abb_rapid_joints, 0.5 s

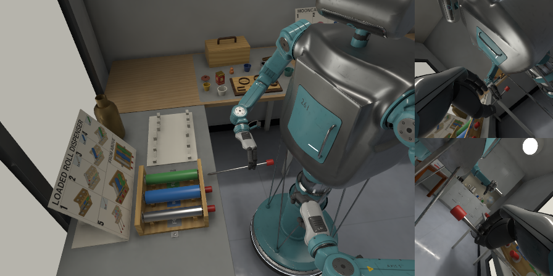R joints -12 39 -24 113 101 -42 -87, 272 -91 830, 14 55 -82, 20 79 57, 3, tips 17 37 125, 22 54 126, 4 55 125. L joints 6 57 -16 109 -50 78 89, 286 199 963, -12 -61 -78, 20 76 -62, 38, tips 15 -21 125, 21 -73 125, 4 -73 125. Torso joints 349. Base. Camera 650 472 1660, -24 -66 -71, -93 37 -4
T_ROB_R: MoveAbsJ [-12.0,39.1,-24.2,112.5,101.1,-41.6,-86.8], vmax, fine, tool0;
T_ROB_R: g_MoveTo 2.8;
T_ROB_R: Set_thumb [16.7,36.6,124.9];
T_ROB_R: Set_index [22.1,53.8,125.8];
T_ROB_R: Set_middle [4.3,55.0,125.0];
T_ROB_L: MoveAbsJ [5.8,57.2,-16.4,109.2,-50.2,77.5,88.9], vmax, fine, tool0;
T_ROB_L: g_MoveTo 37.6;
T_ROB_L: Set_thumb [15.1,-20.7,124.6];
T_ROB_L: Set_index [20.6,-73.2,125.0];
T_ROB_L: Set_middle [3.9,-73.5,125.5];
Set_torso [349.3];
Set_base [0.0,0.0,0.0];

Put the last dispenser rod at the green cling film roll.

T_ROB_R: MoveAbsJ [-12.3,38.3,-23.6,112.7,99.9,-40.1,-89.8], vmax, fine, tool0;
T_ROB_R: g_MoveTo 0.0;
T_ROB_R: Set_thumb [18.6,49.8,120.8];
T_ROB_R: Set_index [20.5,45.5,122.5];
T_ROB_R: Set_middle [4.5,51.1,123.4];
T_ROB_L: g_MoveTo 37.9;
T_ROB_L: Set_thumb [15.3,-21.2,124.6];
T_ROB_L: Set_middle [4.0,-73.8,125.4];
